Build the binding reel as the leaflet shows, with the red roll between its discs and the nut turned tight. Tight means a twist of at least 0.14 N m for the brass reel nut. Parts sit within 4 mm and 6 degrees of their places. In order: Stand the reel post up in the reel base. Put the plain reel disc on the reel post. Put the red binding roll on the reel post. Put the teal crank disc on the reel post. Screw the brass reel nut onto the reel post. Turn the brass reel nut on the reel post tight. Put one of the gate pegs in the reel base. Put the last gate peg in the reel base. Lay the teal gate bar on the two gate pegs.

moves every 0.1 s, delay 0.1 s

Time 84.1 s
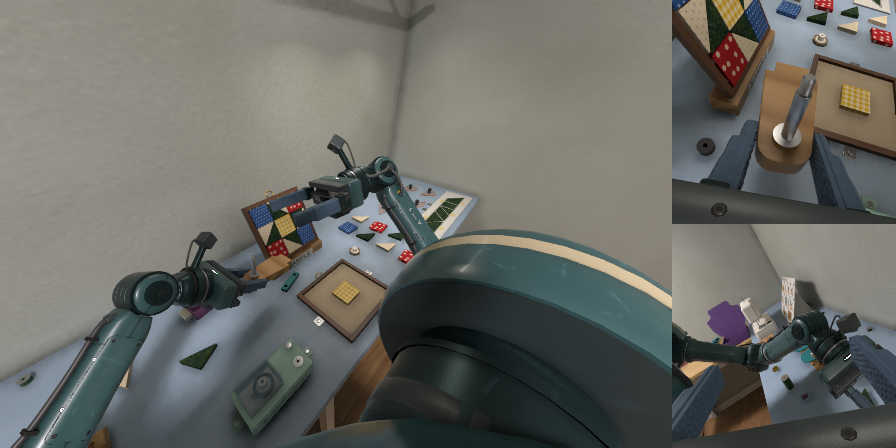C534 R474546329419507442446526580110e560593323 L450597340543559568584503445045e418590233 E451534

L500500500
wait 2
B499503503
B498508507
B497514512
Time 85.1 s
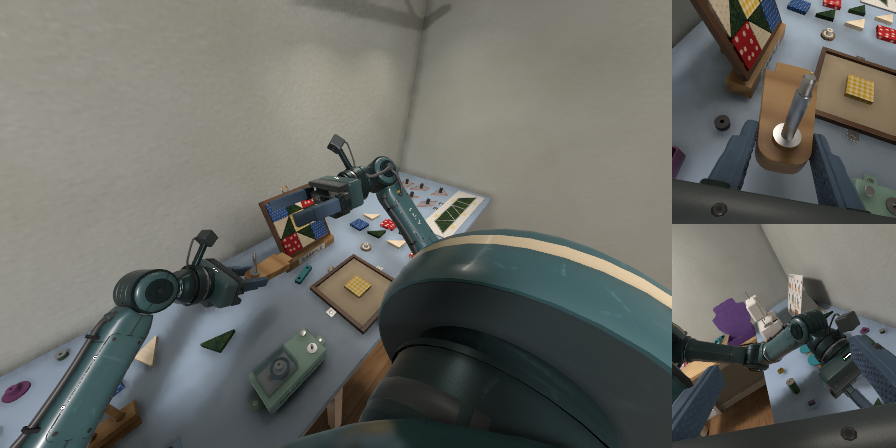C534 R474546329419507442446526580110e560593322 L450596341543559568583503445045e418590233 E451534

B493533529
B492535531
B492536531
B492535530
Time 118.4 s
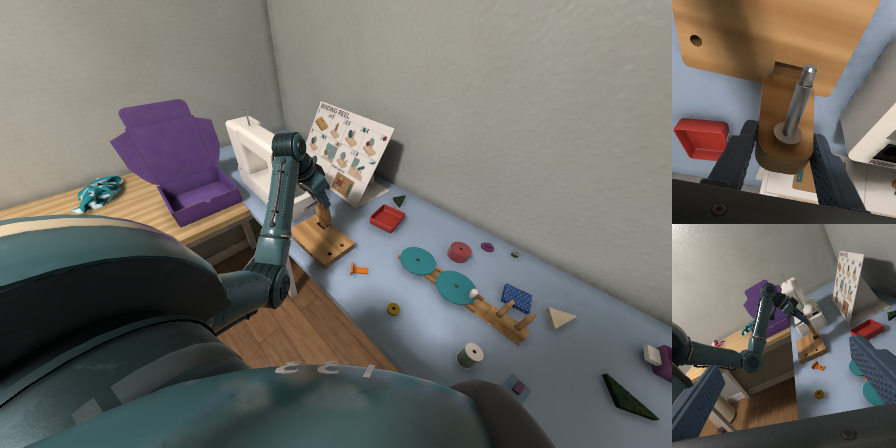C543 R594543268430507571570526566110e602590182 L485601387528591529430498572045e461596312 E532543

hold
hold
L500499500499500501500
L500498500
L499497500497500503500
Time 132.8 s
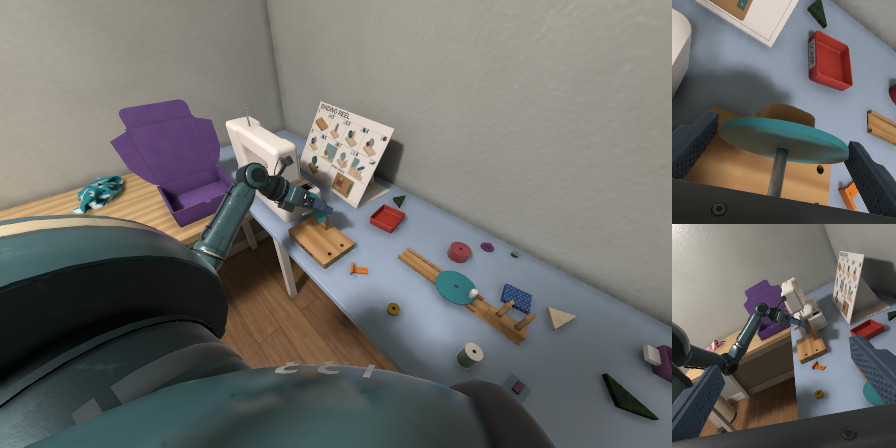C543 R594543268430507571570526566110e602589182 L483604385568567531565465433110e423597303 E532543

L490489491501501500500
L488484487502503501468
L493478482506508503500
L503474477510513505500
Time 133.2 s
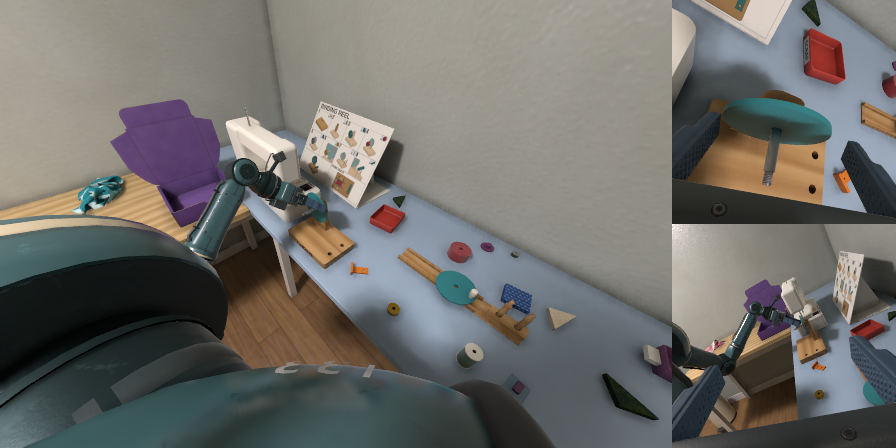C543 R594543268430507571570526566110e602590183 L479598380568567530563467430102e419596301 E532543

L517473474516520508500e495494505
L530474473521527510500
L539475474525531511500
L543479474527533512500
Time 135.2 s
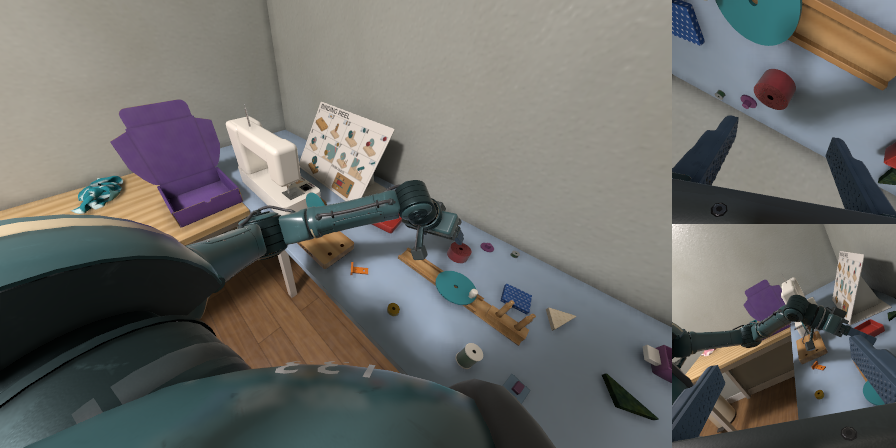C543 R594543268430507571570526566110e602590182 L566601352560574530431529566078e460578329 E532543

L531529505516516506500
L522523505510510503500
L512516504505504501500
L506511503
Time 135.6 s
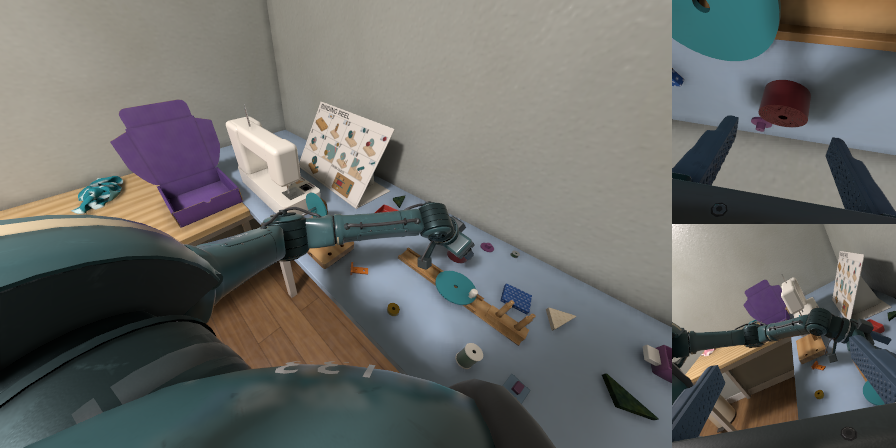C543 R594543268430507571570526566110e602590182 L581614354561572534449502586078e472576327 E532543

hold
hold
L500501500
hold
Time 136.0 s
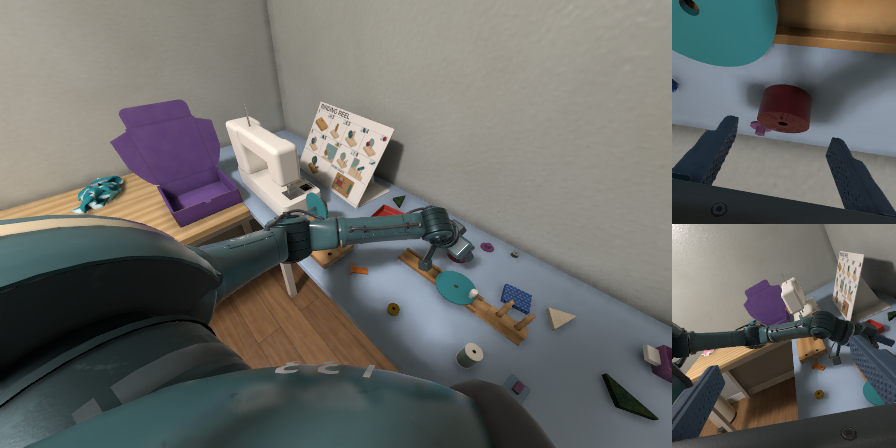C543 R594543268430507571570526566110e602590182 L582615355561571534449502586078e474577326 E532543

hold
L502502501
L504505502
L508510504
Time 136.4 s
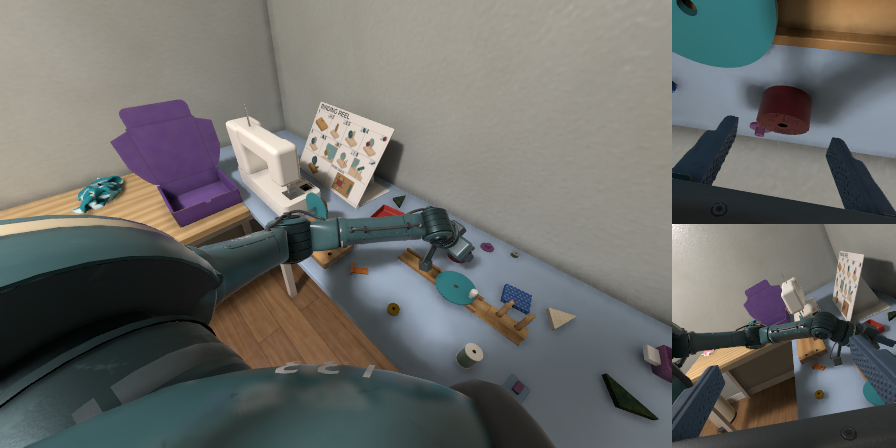C543 R594543268430507571570526566110e602590182 L583616355561571534449502586078e474577326 E532543

L510514506
L511517507
L512516506
L511515506
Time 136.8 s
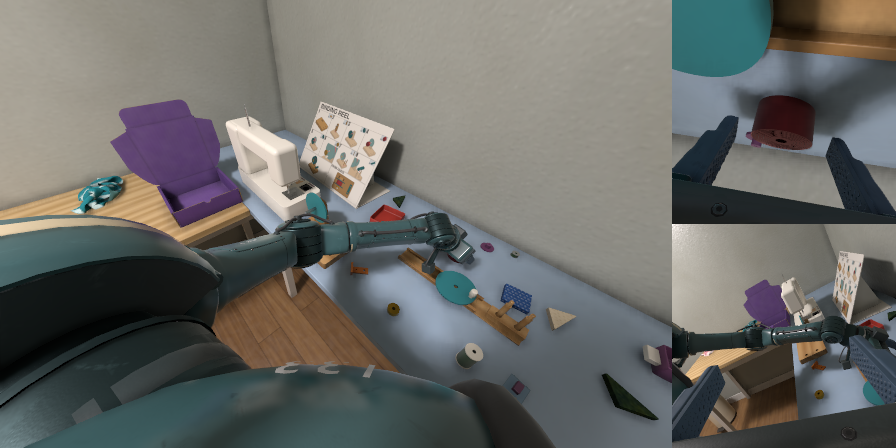C543 R594543268430507571570526566110e602590182 L587623357561572534449502586078e479577323 E532543

L510513505
L507510504
L504506503
L502503502
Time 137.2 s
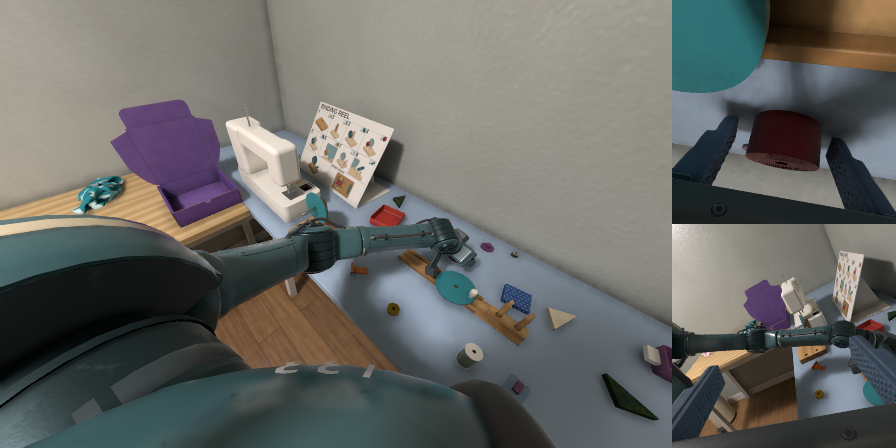C543 R594543268430507571570526566110e602590182 L591628359561572534449502586078e485577320 E532543

L501500500
L500500500500500500460
L500500500500500500460
L500500500500500500460
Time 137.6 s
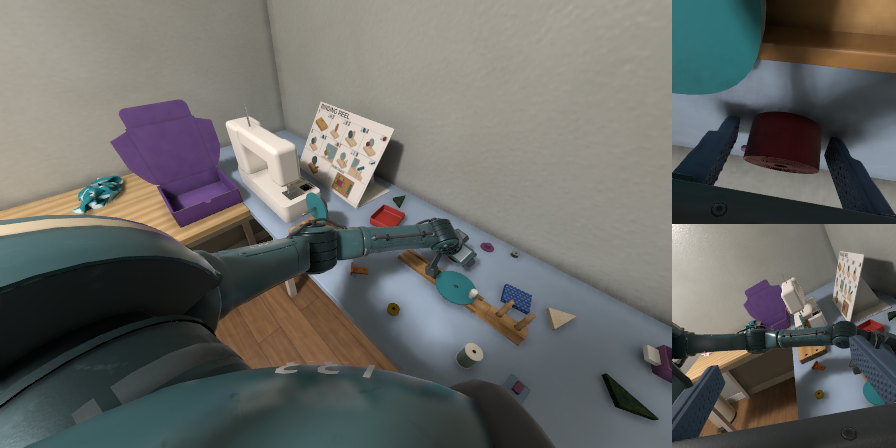C543 R594543268430507571570526566110e602590182 L591628360561572534449502586071e486577320 E532543

L500500500500500500460
L500500500500500500460
L500500500500500500490
L500500500500500500490
L500500500500500500490
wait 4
L500496500
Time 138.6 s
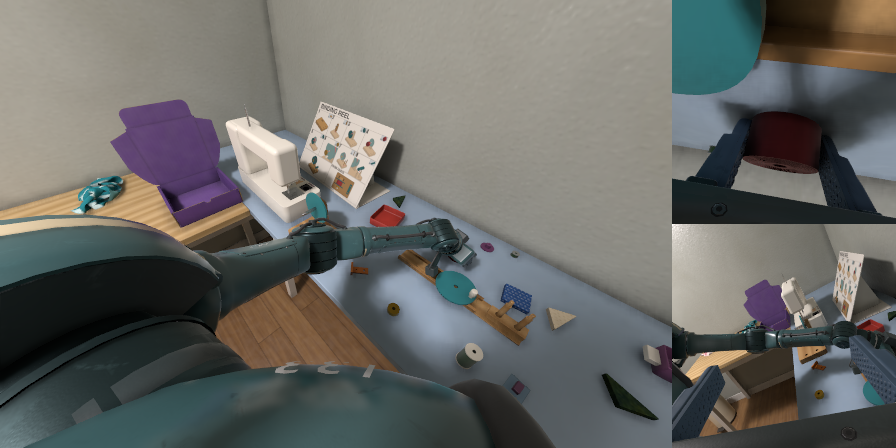C543 R594543268430507571570526566110e602590182 L591628360561572534449502586056e486577320 E532543

L500491500
L498484501499499499500
L494479500497497498500
L485474501492491495500
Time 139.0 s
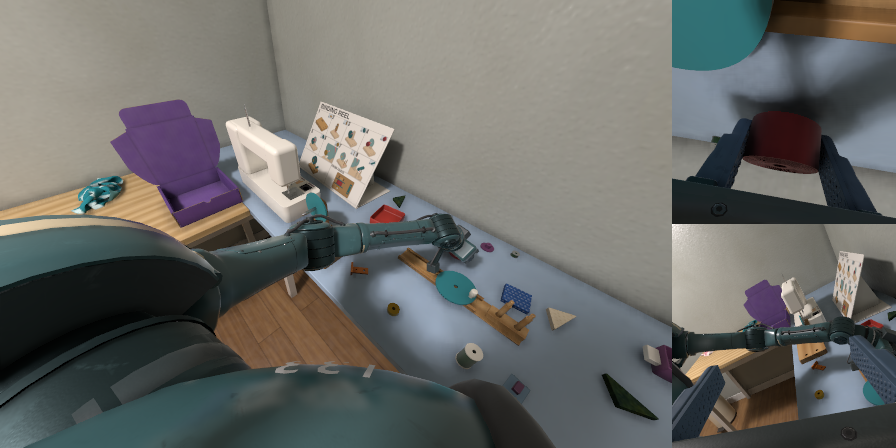C543 R594543268430507571570526566110e602590182 L591625360561572534449503586056e485576321 E532543

L475473501486485492500
L461475501480477489500e460515506
L452478501475472486500
L446481502471468484500
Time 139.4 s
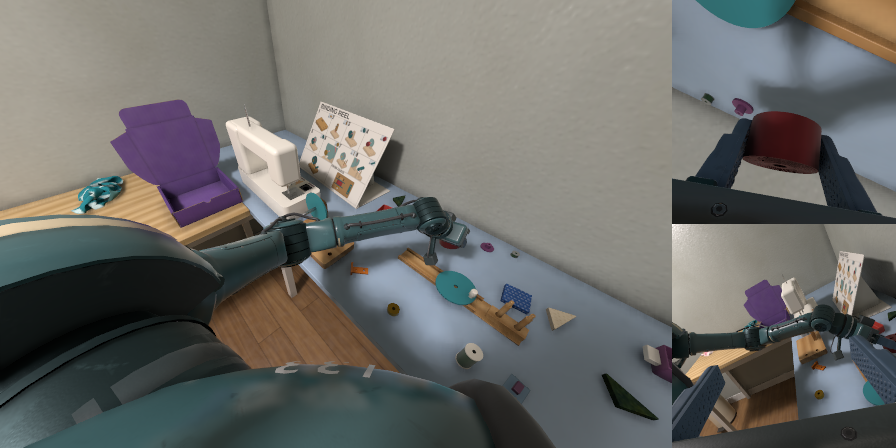C543 R594543268430507571570526566110e602590182 L577612360562571534430530565056e473579325 E532543

L444483502469467483500
L442486502469466483500
L441488502468465483500e454519483
L441490501467465483500e456518479
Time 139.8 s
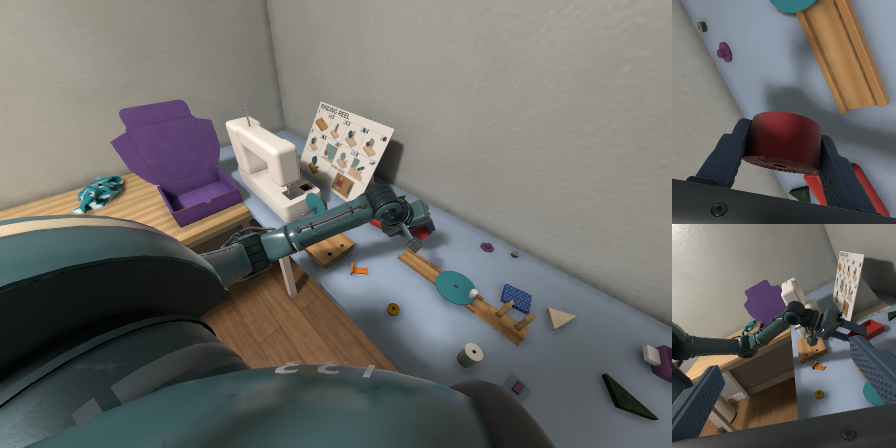C543 R594543268430507571570526566110e602590182 L552605361563570533425566505056e451587322 E532543

L441493502467466483500e457515477
L441495502467466483500
L440497502467465483500
L440500502467465483500e463510469
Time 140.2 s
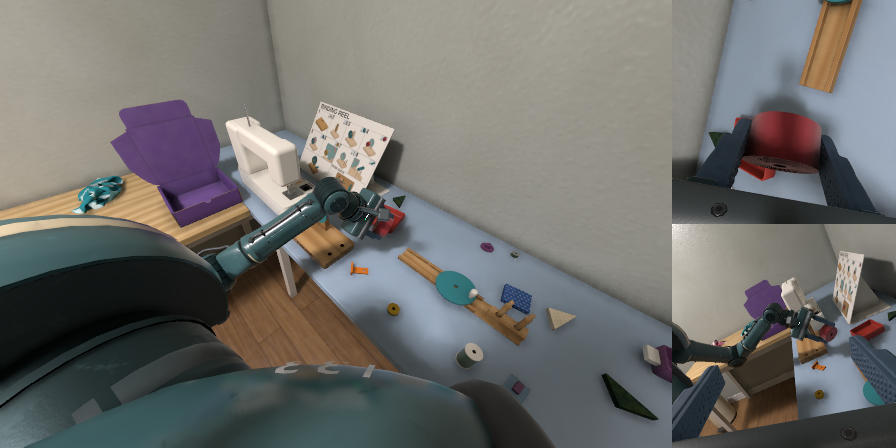C543 R594543268430507571570526566110e602590182 L527601362565569532458568440056e433593313 E532543

L441502502466466483500e468510466
L440504501465466483500e472509464
L440507501466466484500e477509463
L441510502466467484500e483509464
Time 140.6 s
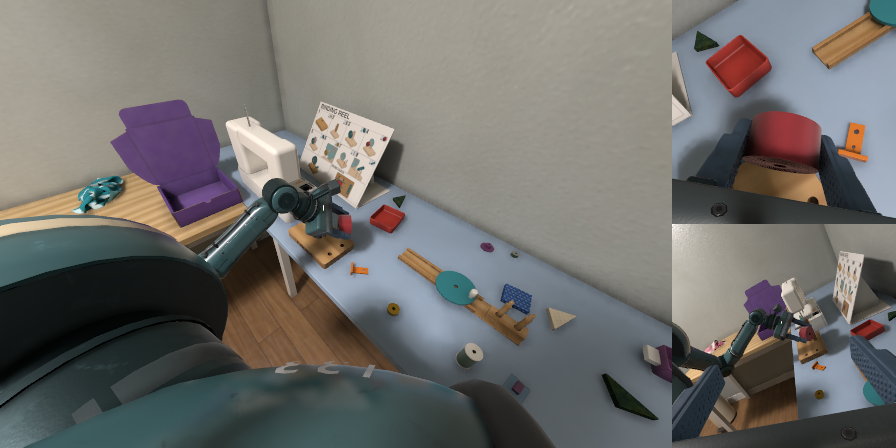C543 R594543268430507571570526566110e602590182 L501602362567568532512532406056e418597298 E532543

L442511502466467484500e488508466
L449513504469470486500e494507473
L457514506473473488500
L473513507480481491500
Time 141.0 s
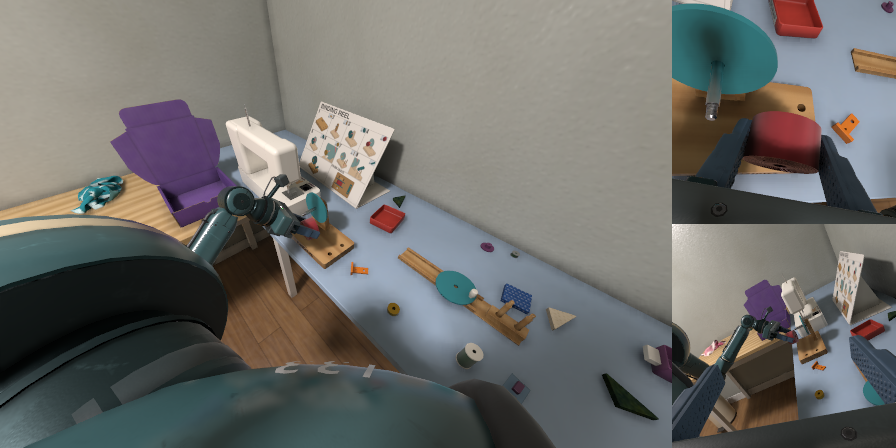C543 R594543268430507571570526566110e602589183 L478607363567567531555482418056e413600285 E532543

L486511508487488494500
L497507508493494497500
L503504506
L504502503500499500500
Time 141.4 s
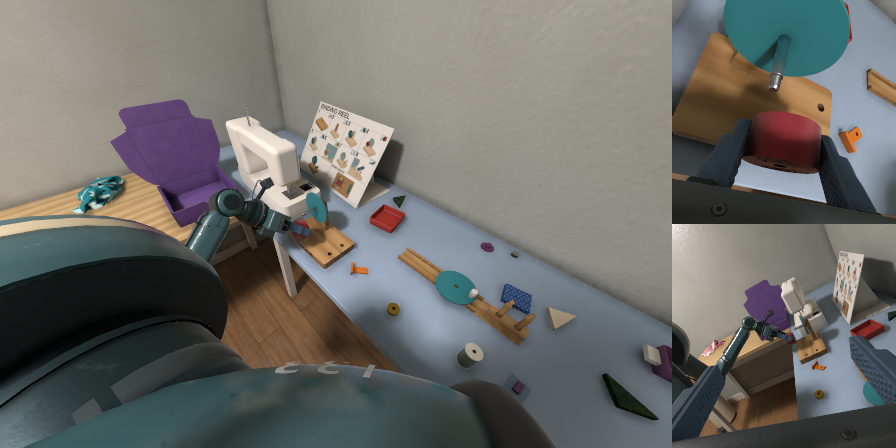C543 R594543268430507571570526566110e602590182 L473610366568567530565464433056e414602283 E532543

hold
hold
hold
L498498502
L496495504
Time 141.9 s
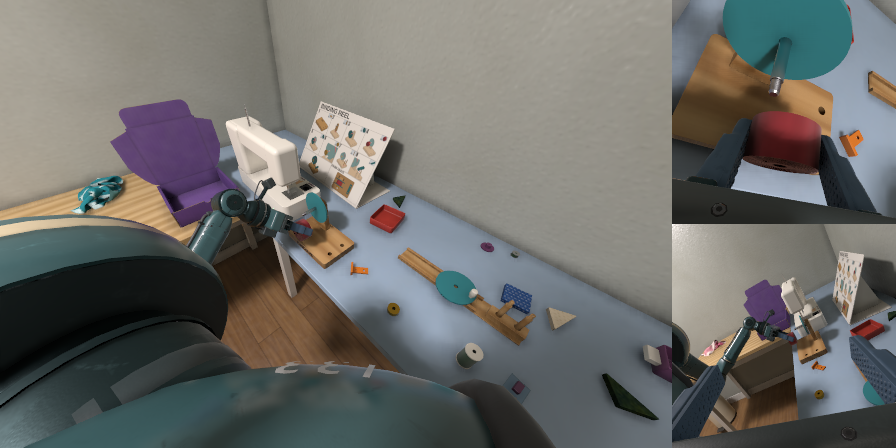C543 R594543268430507571570526566110e602589182 L473611367568567531565465433056e415602284 E532543

L492490507
L490488509501500499500
L492488510501501499500
L495490510
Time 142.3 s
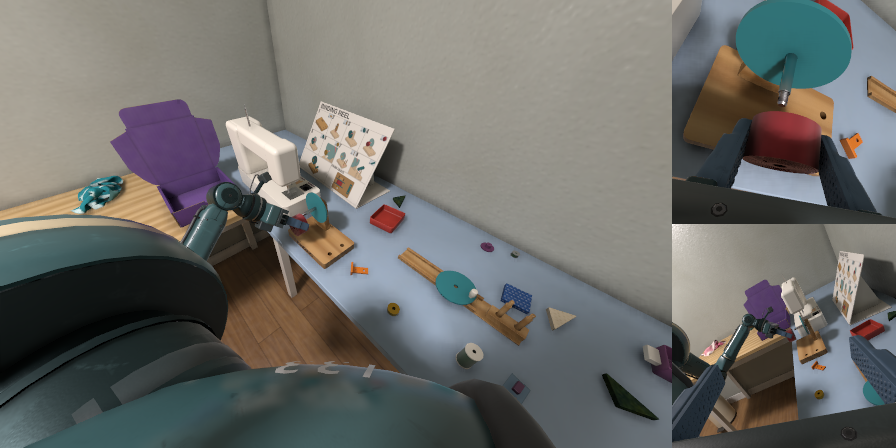C543 R594543268430507571570526566110e602589182 L470607369568566531565465433056e413600286 E532543

L499494508
L502498504
hold
L500500501
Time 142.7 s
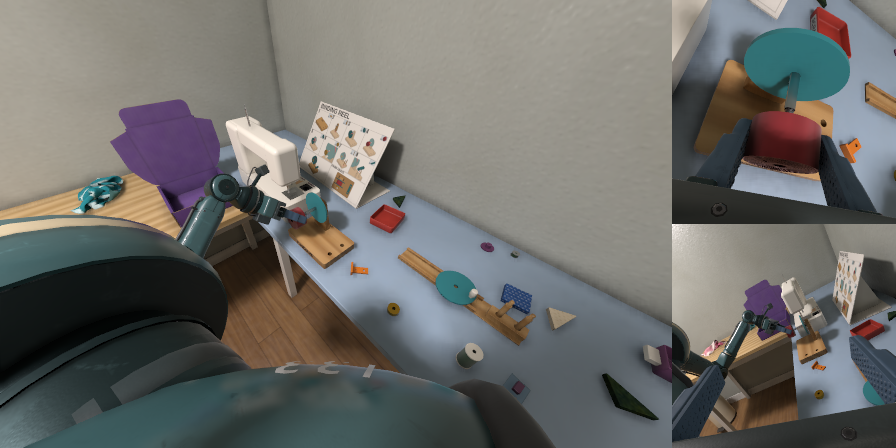C543 R594543268430507571570526566110e602589182 L470604372569566531564465432056e413599290 E532543

hold
hold
hold
L502500501
L504500503
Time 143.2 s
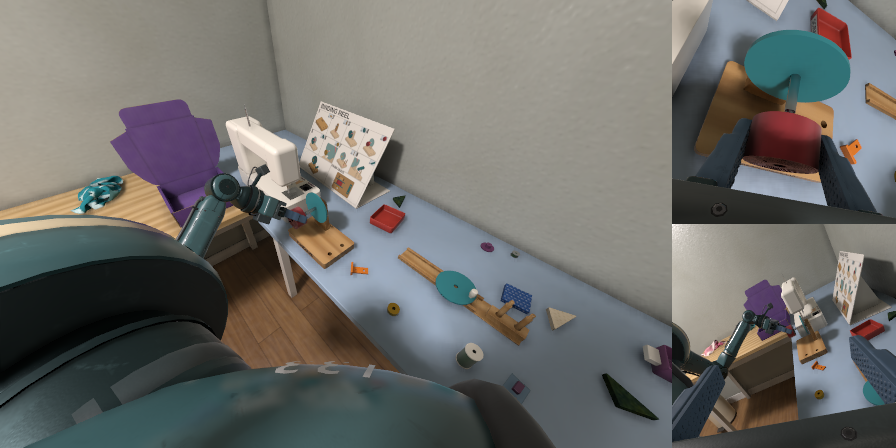C543 R594543268430507571570526566110e602590182 L470604373569566531564465432056e413599290 E532543

L505500504
L504500503
L504499503
L504499504
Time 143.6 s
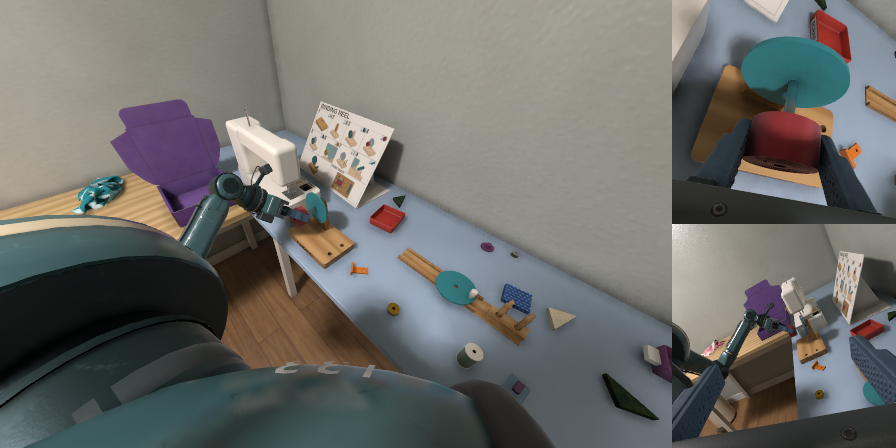C543 R594543268430507571570526566110e602589182 L471604374569566531564465432056e414598291 E532543

L505500504
L504501504
L504500504
L504500504
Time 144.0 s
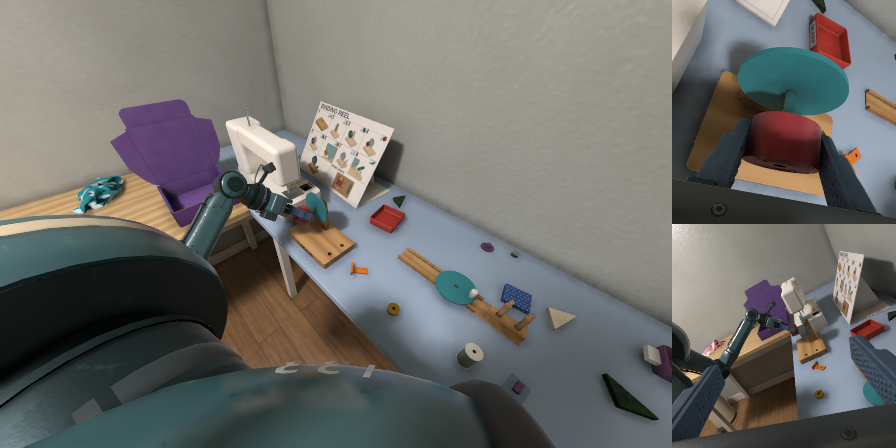C543 R594543268430507571570526566110e602590182 L473604376569566531564465432056e415598293 E532543

L505500504
L505500504
L504500504
L504500503
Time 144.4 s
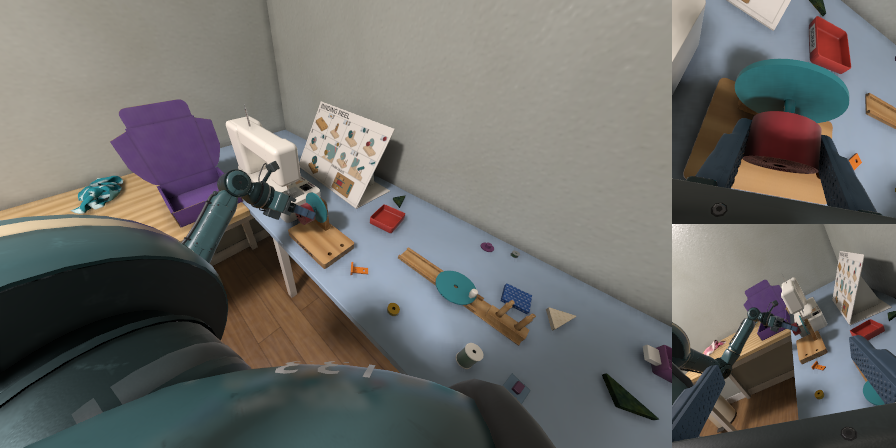C543 R594543268430507571570526566110e602589182 L475604378569566531564465432056e416598295 E532543

L504500503
L504500504
L504500504
L504500504
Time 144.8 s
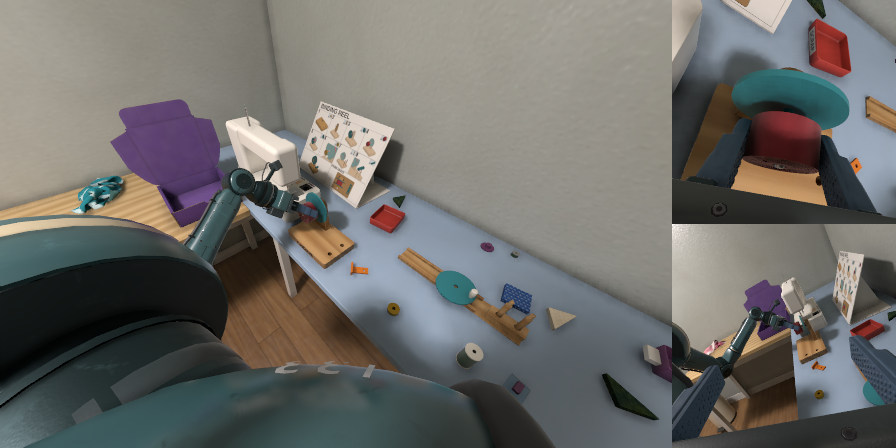C543 R594543268430507571570526566110e602589182 L477604379569566531564465432056e417598297 E532543

L505500504
L505500504
L504499504
L504500504
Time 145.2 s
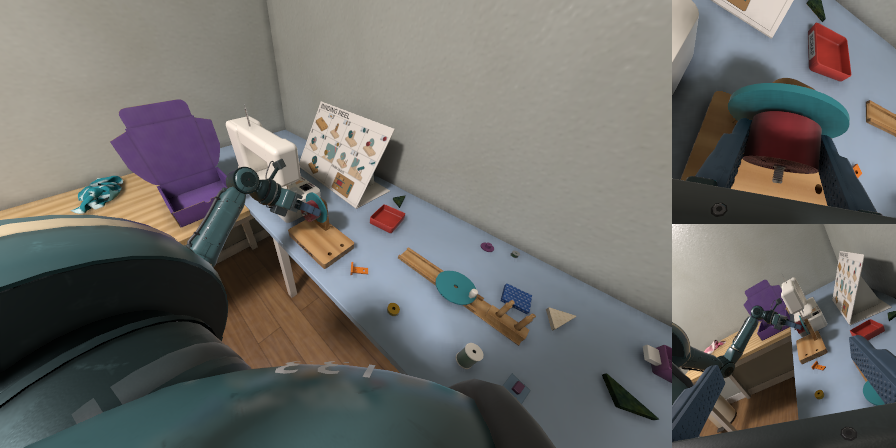C543 R594543268430507571570526566110e602589182 L479604381569566531564465432056e419597299 E532543

hold
hold
L500500500
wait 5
L500500500501500500518
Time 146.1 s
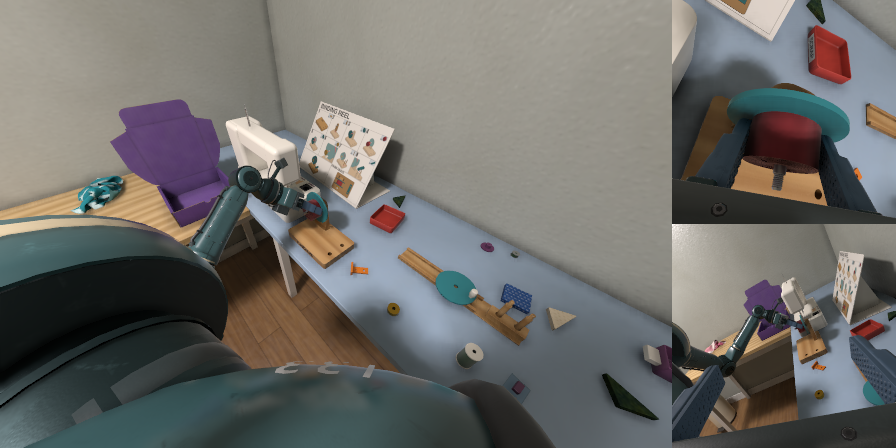C543 R594543268430507571570526566110e602590182 L480604382569566531564465432056e420597300 E532543

hold
hold
hold
hold
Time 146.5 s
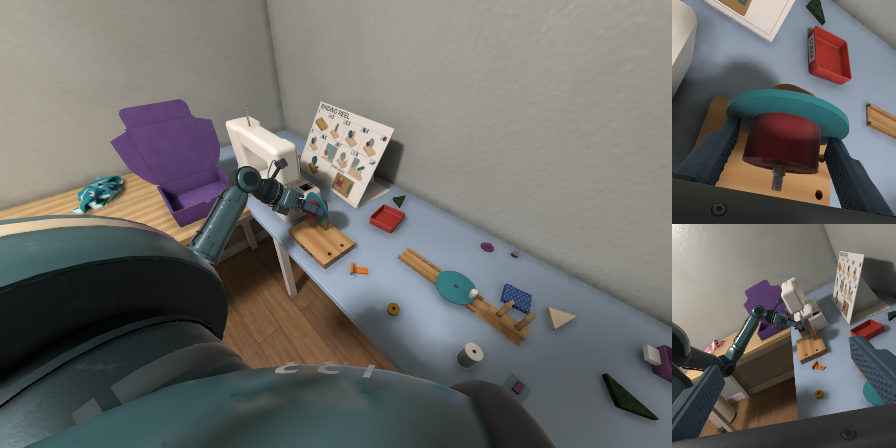C543 R594543268430507571570526566110e602590183 L480604382569565531564465432074e419597299 E532543

hold
hold
hold
hold
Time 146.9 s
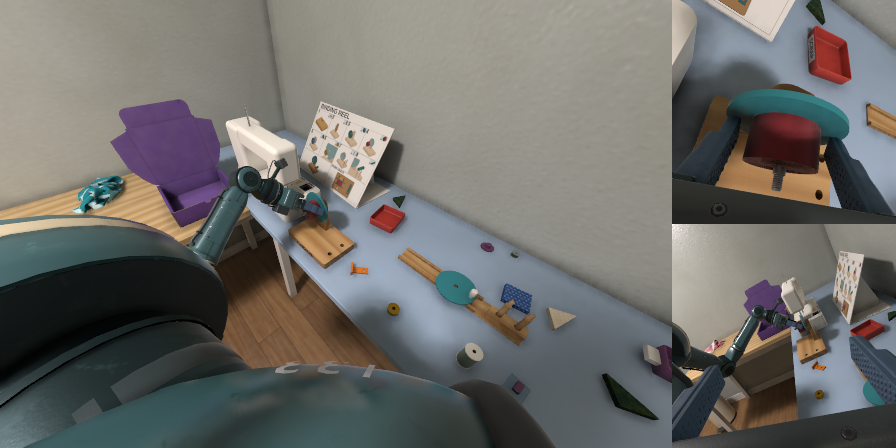C543 R594543268430507571570526566110e602590183 L480604382569565531564465432074e419597299 E532543

L497499498
L493496495
L488493490499499500500
L486489485497498499536
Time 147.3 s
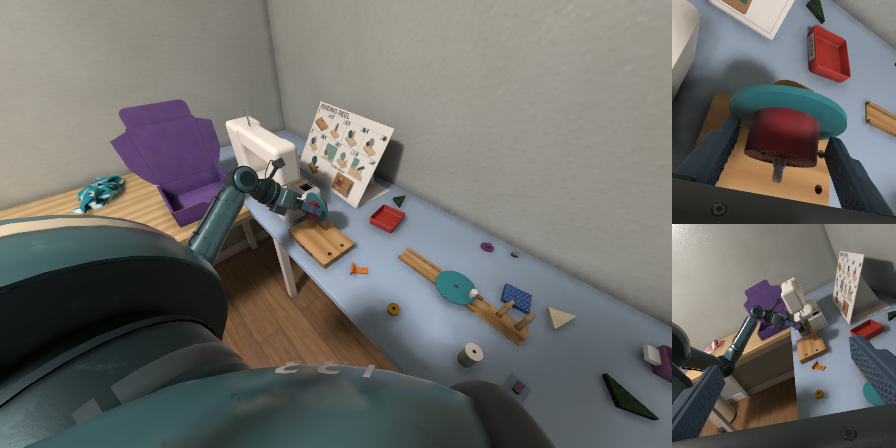C543 R594543268430507571570526566110e602589182 L478603380569566531564465432074e418597298 E532543

L490484479492497497500
L498479474487495495500
L513476470480492493500
L526474468474489491500
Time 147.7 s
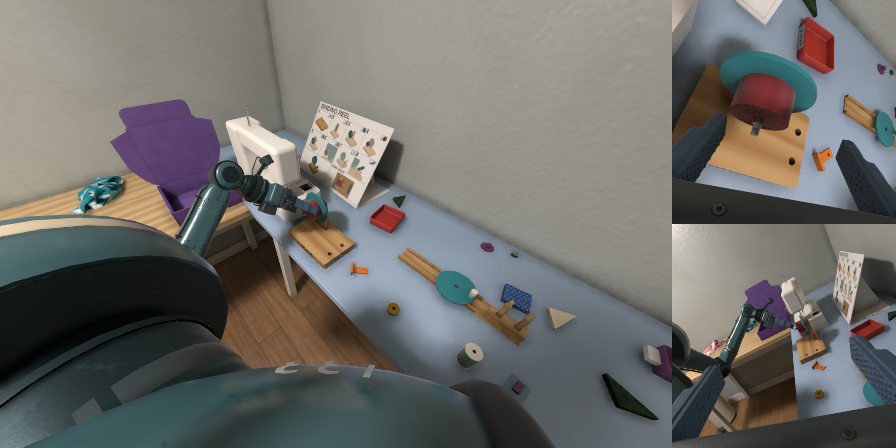C543 R594543268430507571570526566110e602590183 L475596371570566527566452442101e415597295 E532543

L537474466469488490500
L542476466466487491500
L546481468465487493500e531505516
L548487471465487495500e533504515
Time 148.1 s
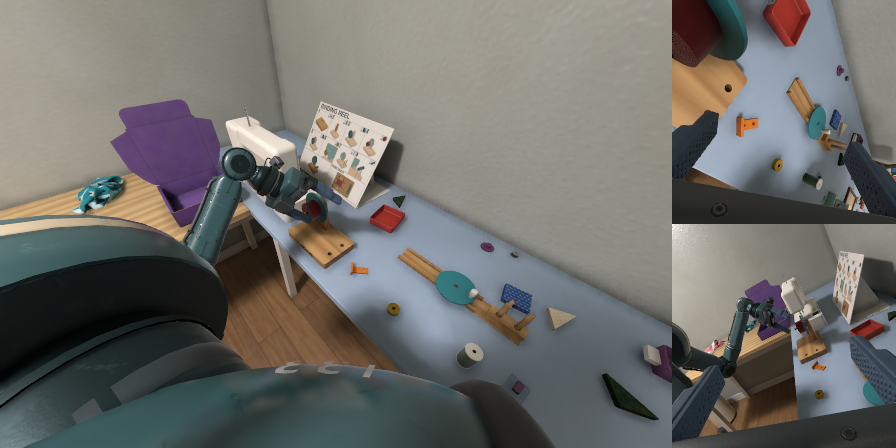C543 R594543268430507571570526566110e602590183 L491585356576564510565426484110e421598299 E532543

L550493474465488498500e523498516
L550498476466489500500e524497516
L550505479468489503500
L552510482470489505500
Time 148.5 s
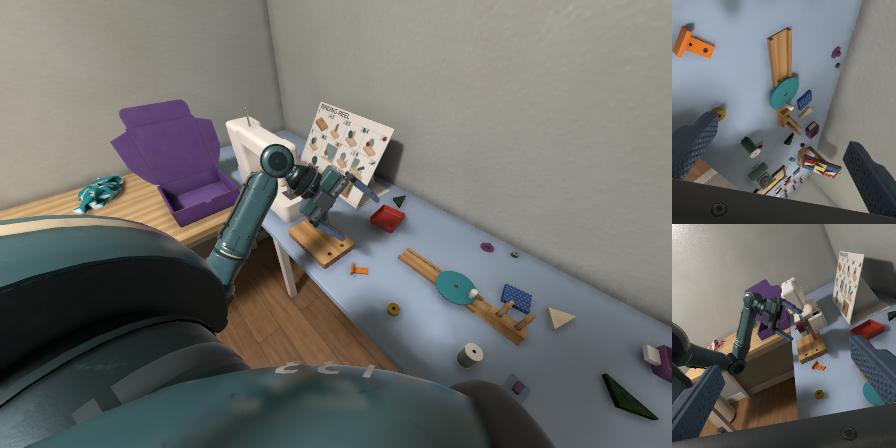C543 R594543268430507571570526566110e602589182 L513583345578562491561428533110e433598306 E532543

L550514486473489507500
L549518489475489509500
L549523491477490510500
L549527493479490511500
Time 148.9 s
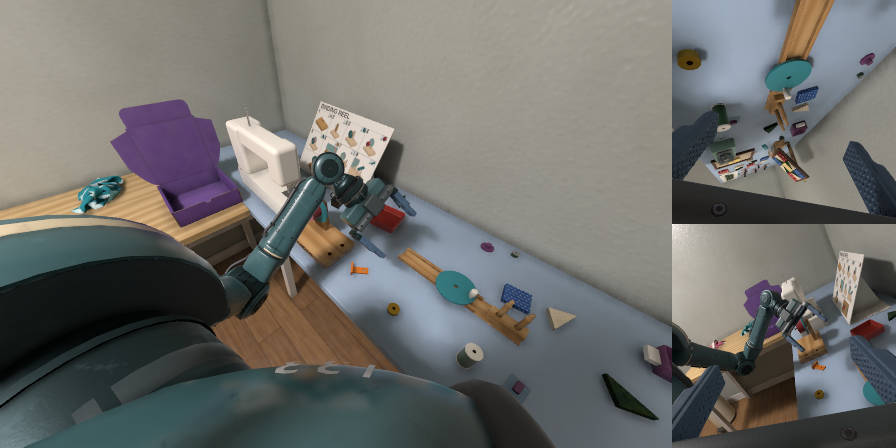C543 R594543268430507571570526566110e602589182 L535589340573565477560456567110e450599309 E532543

L547530496481489511500
L545532498483489512500
L542534499486491511500
L536533499490493509500
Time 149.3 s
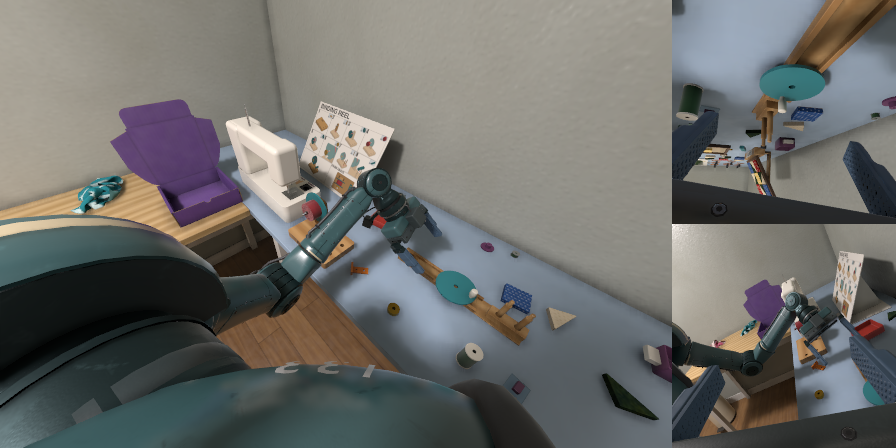C543 R594543268430507571570526566110e602589182 L556602338566569468554487583110e467597310 E532543

L528530498493494507500
L520525497496496504500
L512518498498498502500
L505510499
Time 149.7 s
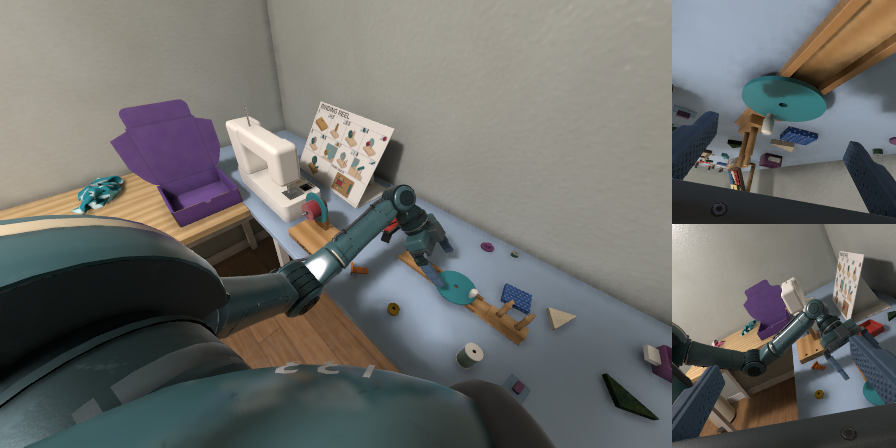C543 R594543268430507571570526566110e602589182 L567614336561571465549500587110e477594308 E532543

L501505500
L500502500
hold
L500500500
hold
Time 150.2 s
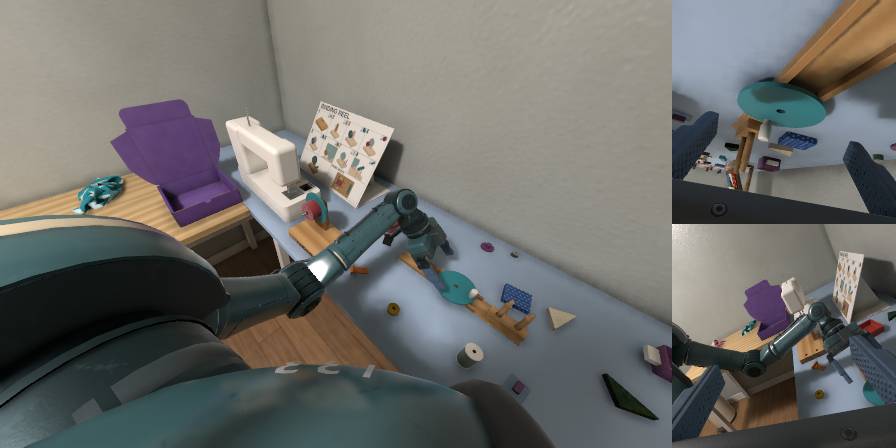C543 R594543268430507571570526566110e602589182 L568616336561571466548500587110e478594308 E532543

L502503499
L504506497
L507511495
L510514494
L512516494
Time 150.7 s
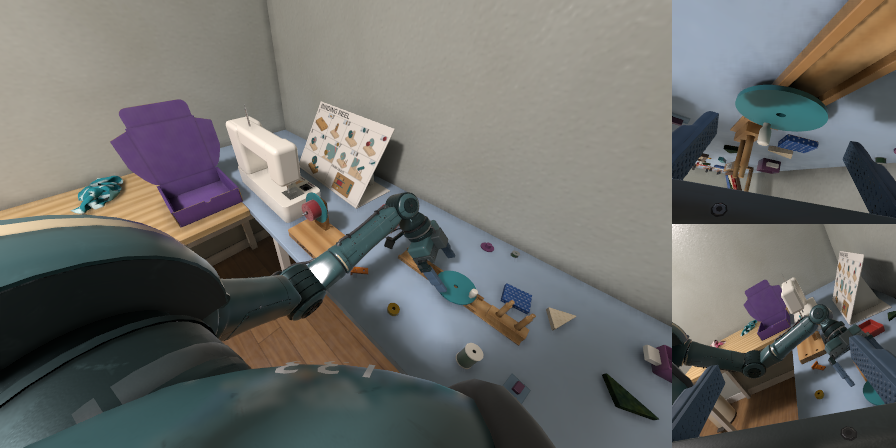C543 R594543268430507571570526566110e602589183 L569618335561571466548500587110e479595307 E532543

L512517493
L511516494
L510514494
L508509496
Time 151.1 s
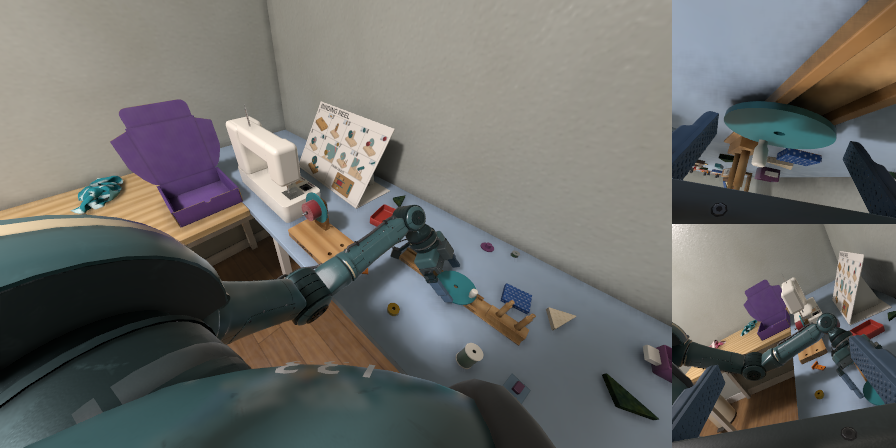C543 R594543268430507571570526566110e602589183 L574626332561571465549501587110e482595305 E532543

L504506498
L502503499
hold
hold
